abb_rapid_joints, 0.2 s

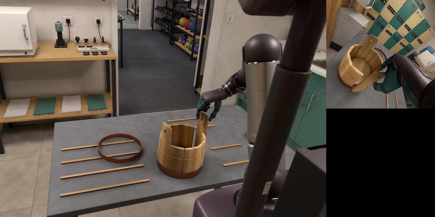R joints 0 24 -29 100 -122 -87 51, 468 -11 201, 5 22 -97, 14 96 22, 25, tips 15 18 125, 15 72 126, 6 44 74, -10 40 66, -21 39 60. Torso joints 669. Base. Camera -364 478 729, 83 -30 -47, -31 -95 7
MoveAbsJ [-0.3,24.2,-29.5,99.5,-122.2,-87.0,50.8], vmax, fine, tool0;
g_MoveTo 24.5;
Set_thumb [14.9,18.3,124.8];
Set_index [15.4,72.1,125.9];
Set_middle [6.3,43.7,73.9];
Set_ring [-9.6,39.8,66.0];
Set_little [-21.1,39.1,59.6];
Set_torso [669.3];
Set_base [0.0,0.0,0.0];

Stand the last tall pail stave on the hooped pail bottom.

MoveAbsJ [-1.6,22.0,-28.8,99.6,-126.0,-85.5,42.3], vmax, fine, tool0;
g_MoveTo 19.9;
Set_thumb [14.9,21.4,124.8];
Set_index [15.4,68.1,125.4];
Set_middle [6.3,43.7,73.7];
Set_ring [-9.7,40.3,65.6];
Set_little [-21.1,39.3,59.2];
Set_base [-0.1,0.0,0.0];
